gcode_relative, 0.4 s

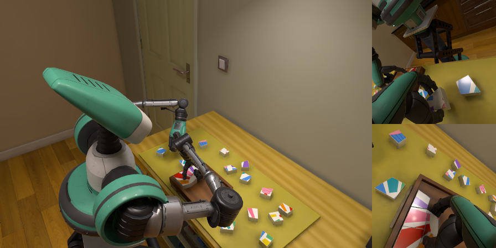R 364 104 66, -30 1 -95, 95 -6 -30, 50, tips 15 14 125, 24 79 125, 6 79 125, -10 40 64, -22 41 57. L 383 325 80, 1 1 -100, 68 74 1, 38, tips 15 -20 124, 24 -74 126, 6 -72 125, -10 -41 61, -21 -40 55. Base. Camera -35 -703 947, 35 76 -55, 90 -43 -2

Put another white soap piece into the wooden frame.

T1 G91 G1 X3.2 Y-7.0 Z23.4 A0.0 B0.0 C1.7 S51.7
T1 M100 (ring) 0.0 0.7 2.0
T1 M100 (little) 0.3 -0.5 1.3
T2 G91 G1 X7.0 Y-45.4 Z14.5 A2.3 B-1.9 C29.3 S22.9
T2 M100 (thumb) -0.1 -1.6 -0.5
T2 M100 (middle) 0.0 1.0 -0.1
T2 M100 (ring) 0.1 -0.8 -1.1
T2 M100 (little) -0.3 0.0 -1.0
